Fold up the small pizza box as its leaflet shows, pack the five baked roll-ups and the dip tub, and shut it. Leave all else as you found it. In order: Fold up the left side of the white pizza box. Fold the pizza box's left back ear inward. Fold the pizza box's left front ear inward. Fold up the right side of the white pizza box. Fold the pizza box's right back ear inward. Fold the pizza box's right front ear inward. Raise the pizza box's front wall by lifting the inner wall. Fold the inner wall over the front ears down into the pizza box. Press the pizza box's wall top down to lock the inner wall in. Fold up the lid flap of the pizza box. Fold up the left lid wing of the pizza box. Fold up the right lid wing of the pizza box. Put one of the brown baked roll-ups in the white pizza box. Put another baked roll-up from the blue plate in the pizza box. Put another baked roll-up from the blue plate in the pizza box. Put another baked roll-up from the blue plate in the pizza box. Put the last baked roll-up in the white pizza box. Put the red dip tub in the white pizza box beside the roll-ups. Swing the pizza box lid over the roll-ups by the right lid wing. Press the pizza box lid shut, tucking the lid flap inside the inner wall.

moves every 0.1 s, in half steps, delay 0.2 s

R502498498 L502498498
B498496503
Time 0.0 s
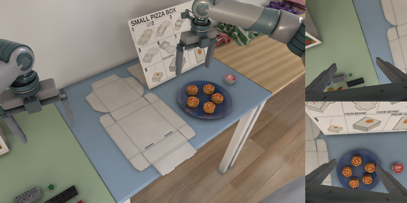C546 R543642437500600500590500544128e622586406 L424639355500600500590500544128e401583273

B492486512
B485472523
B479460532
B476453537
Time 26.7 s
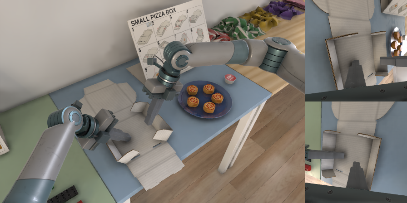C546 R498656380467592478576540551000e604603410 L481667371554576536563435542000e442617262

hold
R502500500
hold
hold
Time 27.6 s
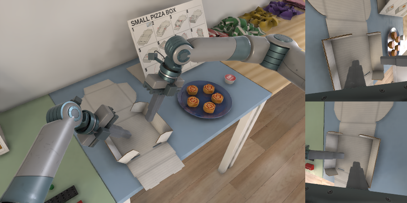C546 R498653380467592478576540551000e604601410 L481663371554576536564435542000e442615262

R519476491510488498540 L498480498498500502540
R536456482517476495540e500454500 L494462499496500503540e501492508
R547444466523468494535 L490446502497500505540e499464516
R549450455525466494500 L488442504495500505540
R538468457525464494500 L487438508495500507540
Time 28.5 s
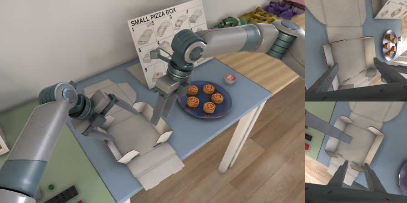C546 R508643371476596490559523578050e603589409 L478650372551580532566440545120e442606266

R521504454526464496500 L497488517483500517500
R520504450525464494500 L499494518483502519500
R520504450525464494500 L497500521483502519500
R519504452527466494500 L500500524483502519500
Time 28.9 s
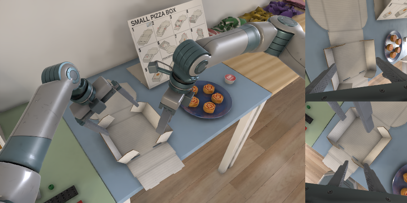C546 R511644364480598502540507592050e597585407 L476646375544586524571450549128e444599274

R519506454527466494500 L498500527483502519500
R517506457526464496500 L501500528485502519500
R516508459526464496500e461476472 L498500527485502519500
R516514459525464494500 L500500526483500519500e543472568
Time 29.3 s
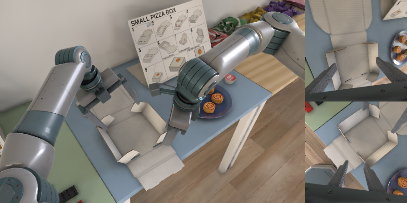C546 R514645356482597514519489598050e590580402 L476646380534593514577464553128e449594286

R515516455527464494500 L498498527483500519500e548472569
R518526446525464494500 L498498527483502519500e554472570
R519538440526466496500 L498500525483502519500
R516548439526466496500 L499500518483502519500
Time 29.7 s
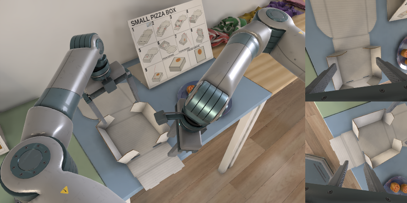C546 R517648348480595526495473596050e582575397 L475646385524597504581478555128e457589297

R514556439525466494500 L498498514484502517500
R513560441525464494500 L498504512488502514500
R511562445525464494500 L500510512492500511500
R510556452524468496500 L502516514495500507500
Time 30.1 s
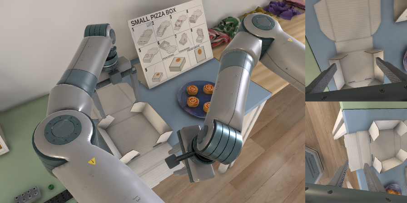C546 R519656338476590536474458587050e570577388 L474647389513599492583493556128e466585308

R509548458520472497500 L502518514
R506530473512482498500 L502514510
hold
hold
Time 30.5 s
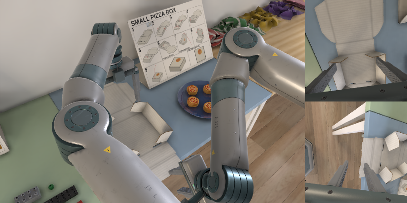C546 R521667329471585544456447573050e558581376 L474649391508599488583500555128e471586314

L504498499
hold
hold
hold
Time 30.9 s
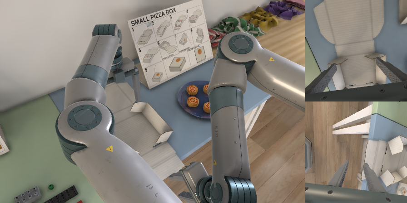C546 R521669327469584545453446570050e556582374 L474651392508599488583500555128e472587315

R502508500502500500500 L502504500
R500518500504502501500 L502512500
R500528500 L502520500
R498534502504502501500 L502520500
R500538502502500502500 L502516500
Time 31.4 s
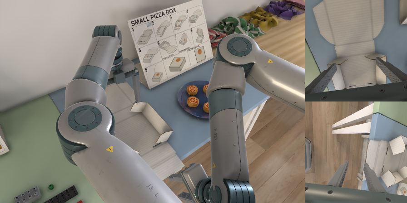C546 R521671327470583546454445569050e556583373 L474652392508599488583500555128e472587315

R500540500502500502500 L502514500
R502528500
hold
L502514498
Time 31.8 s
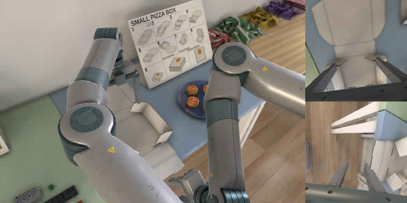C546 R521678327469582548454443568050e554588372 L474653392508599488583500555127e472588315

R502500500
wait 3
R500498500
hold
hold
R495500509 L503520495500500500460
R490504516 L505528495500500500460
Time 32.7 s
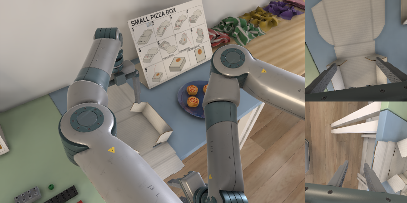C546 R521679327469582548454443568050e553590372 L474653393508599488583500555127e472589315

R487506520 L505530493500498500460
R489504518 L507528493500500500479
R494502511500500502500
L505516495
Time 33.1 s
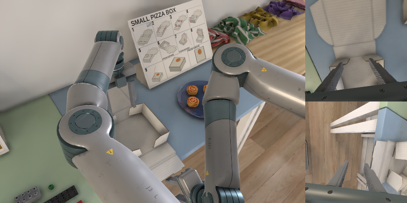C546 R519680330469582548454443568050e555590373 L474656392507599489583500556068e471590315

hold
hold
hold
hold
R500480502e505480503
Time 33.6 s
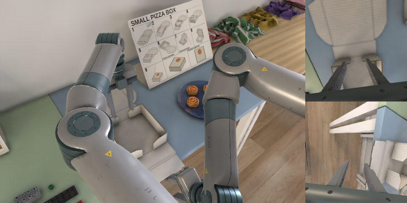C546 R518680331469582548455443568050e555590374 L475657392507599489583500555062e471591314

R499462504
R493440509
R488432516
R482428527
R479430534
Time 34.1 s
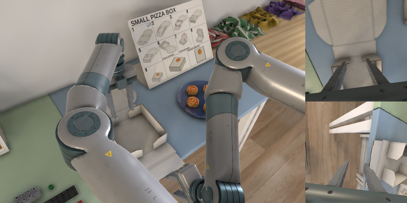C546 R518674331469582548455443568050e556585374 L475657392507599489583500555062e471591314

R473432545
R468438552
R466448552
R468460550
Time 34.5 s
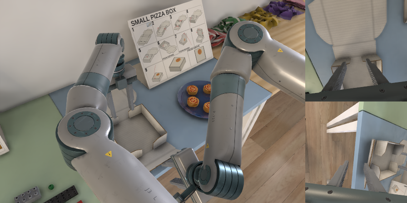C546 R514662337469582548454443568050e562576379 L475657392507599489583500555062e471591314

R471470545
R473478543e523484519
R473486543
R473488545500500500500
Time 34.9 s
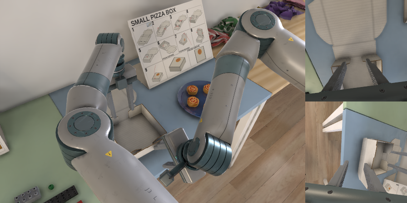C546 R508654345469582548454443568050e568571383 L475657392507599489583500555062e471591314

R476482540493500495500
R478474536484500488500
R479482534475500484500
R479500534468500479500
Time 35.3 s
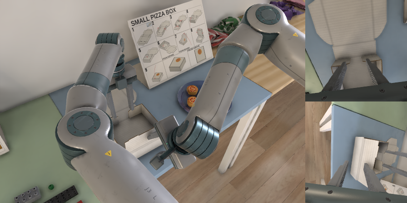C546 R503652353470583547454444569050e571569386 L475657392507599489583500555062e471590314

R481518531464500478500
R482526527464500478500
R487530520464500478500
R492532513466500479500
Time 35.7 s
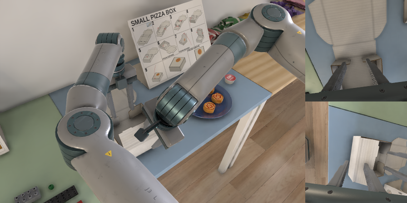C546 R500650358481593530448464577049e576572392 L475657392507599489583500555063e470590314

R497532507468502479500
R500532502470502480500
R504532497480500487500e494534501
R507536493491500493500
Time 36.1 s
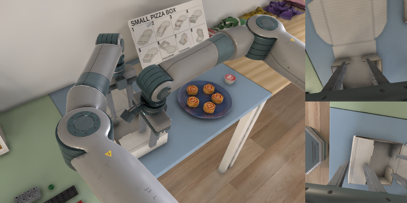C546 R498655361494599509445489582050e577580394 L475657392507599489583500555063e470591314

R509536490
R510536488
R510532488
R510528488
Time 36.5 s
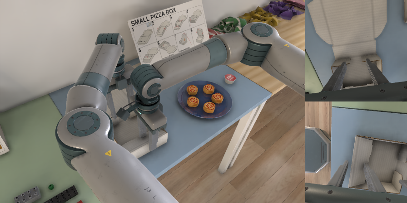C546 R498661361500600500444500583050e576585394 L475657392507599489583500555063e470591314

hold
R505510493
hold
hold
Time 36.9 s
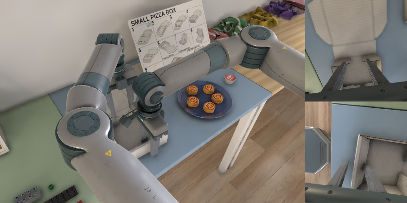C546 R499665359500600501444499583051e576588394 L475657392507599489583500555063e470591314

R502510498498500498460 L502514498500498500497
R502514498498500498460 L502516498
R502512498498500500469 L502516498
R503510493
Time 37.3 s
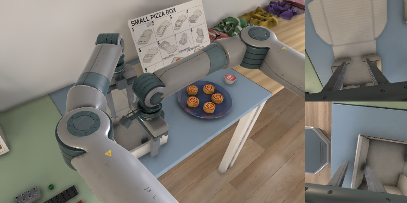C546 R499666359500600501445499583040e576588394 L475657392507599489583500555061e470591314

R503514495
R503520495
R503524495
R503530495 L502512498
